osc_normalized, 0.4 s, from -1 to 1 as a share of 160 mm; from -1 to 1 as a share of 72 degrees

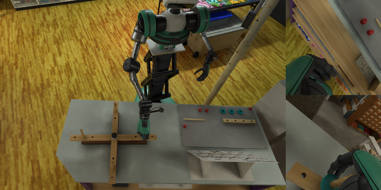R 635 -366 962, -1 -1 -100, 96 -27 0, 35, tips 16 21 124, 24 69 125, 6 72 125, -10 43 56, -22 42 51. L 238 218 946, 12 -90 -41, -59 -40 70, 52, tips 15 -13 124, 21 -80 125, 4 -81 125, -12 -80 121, -27 -83 110. Base. Camera 1087 -604 2077, -55 23 -80, 28 96 8

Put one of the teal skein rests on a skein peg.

[0.000, -0.001, 0.011, 0.000, 0.000, 0.000, 0.19, 0.006, -0.080, 0.014, 0.008, 0.039, 0.006, 0.000, 0.066, 0.016, 0.000, 0.000, 0.000, 0.000, 0.000, 0.000, 0.000, 0.000, 0.000, 0.000, 0.000, 0.000, -0.09, 0.000, 0.000, 0.000, 0.000, 0.000, 0.000, 0.000, 0.000, 0.000, 0.000, 0.000, 0.000, 0.000, 0.000, 0.000, 0.000, 0.000, 0.000]
